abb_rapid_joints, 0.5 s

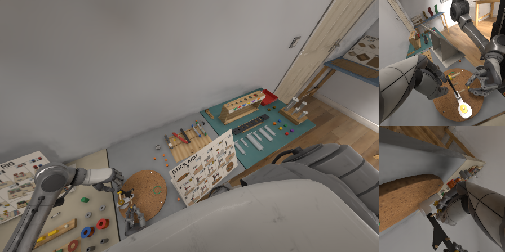R joints 10 -1 -99 61 -81 -55 4, 296 212 76, 100 8 0, -7 90 -44, 7, tips 16 38 134, 25 61 135, 7 60 135, -11 46 60. L joints 3 40 -16 127 77 -91 -38, 381 230 214, -21 -2 -98, -8 100 0, 11, tips 16 -37 134, 24 -64 135, 7 -64 135, -11 -65 131. Torso joints 940. Base. Head -24 52. Camera 122 -26 851, 56 -25 -79, -41 -91 0
T_ROB_R: MoveAbsJ [9.7,-1.2,-99.0,60.7,-81.0,-55.2,4.4], vmax, fine, tool0;
T_ROB_R: g_MoveTo 6.6;
T_ROB_R: Set_thumb [16.5,37.9,133.9];
T_ROB_R: Set_index [25.5,61.0,135.4];
T_ROB_R: Set_middle [6.6,60.3,135.1];
T_ROB_R: Set_ring [-10.7,46.2,59.9];
T_ROB_L: MoveAbsJ [3.2,40.4,-16.2,126.6,76.7,-90.9,-37.5], vmax, fine, tool0;
T_ROB_L: g_MoveTo 10.9;
T_ROB_L: Set_thumb [16.3,-37.2,134.3];
T_ROB_L: Set_index [24.4,-64.4,135.4];
T_ROB_L: Set_middle [6.7,-64.2,135.3];
T_ROB_L: Set_ring [-11.2,-64.9,131.4];
Set_torso [939.5];
Set_base [0.0,0.0,0.0];
Set_head [-24.1,52.0];

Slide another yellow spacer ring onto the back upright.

T_ROB_R: MoveAbsJ [10.0,-1.2,-98.8,60.7,-80.6,-54.8,4.4], vmax, fine, tool0;
T_ROB_R: g_MoveTo 0.0;
T_ROB_R: Set_thumb [14.5,52.0,129.8];
T_ROB_R: Set_index [23.8,52.4,132.4];
T_ROB_R: Set_middle [6.6,55.3,133.2];
T_ROB_R: Set_ring [-10.7,46.3,59.8];
T_ROB_L: g_MoveTo 10.5;
T_ROB_L: Set_thumb [16.7,-37.1,134.3];
T_ROB_L: Set_middle [6.9,-64.2,135.0];
T_ROB_L: Set_ring [-11.2,-65.2,131.4];
Set_base [0.1,-0.1,0.0];
